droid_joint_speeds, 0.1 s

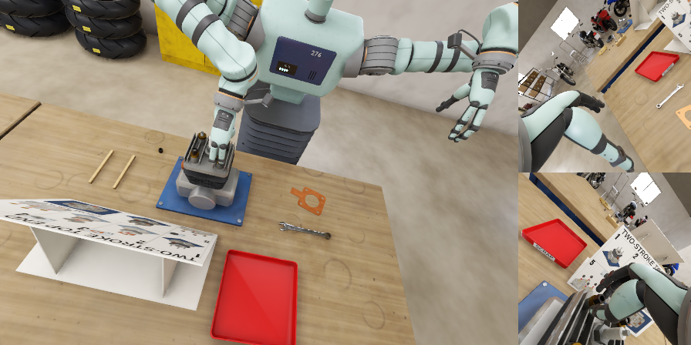R joints 125 67 -109 120 -129 75 -108, 514 -161 228, -2 0 -100, 99 -13 -2, 20, tips 12 22 105, 21 55 105, 5 55 105. L joints 137 112 -89 127 -111 100 -167, 391 328 397, 0 0 -100, -100 0 0, 81, tips 13 10 103, 18 -89 104, 3 -90 105. Torso joints 210. Base. Camera 868 -107 665, -60 8 -79, -14 97 20

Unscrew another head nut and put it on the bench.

[0.25, -0.76, -0.20, -0.49, 0.20, 1.32, 1.27, 0.72, 0.000, 0.000, 0.000, -0.010, 0.003, 0.000, 0.000, 0.000, 0.000, 0.01, 0.00, 0.01, 0.00, 0.00, 0.02, 0.00, 0.00, 0.000, 0.000, 0.000, 0.000, 0.000, 0.000, 0.000, 0.000, 0.000, -0.003, 0.000, 0.000, 0.00]
